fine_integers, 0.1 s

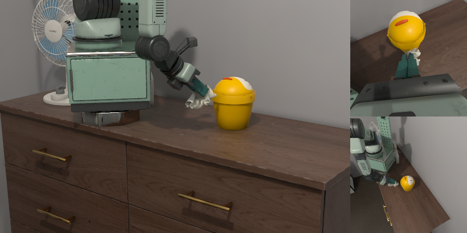R 215 267 134, -39 66 -64, 86 51 0, 6. Camera 1851 2 511, -96 11 -27, 12 99 -1
21488,26718,13421,-11539,-20182,-5453,563

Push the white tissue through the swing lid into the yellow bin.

21597,26572,13405,-11546,-20195,-5437,161
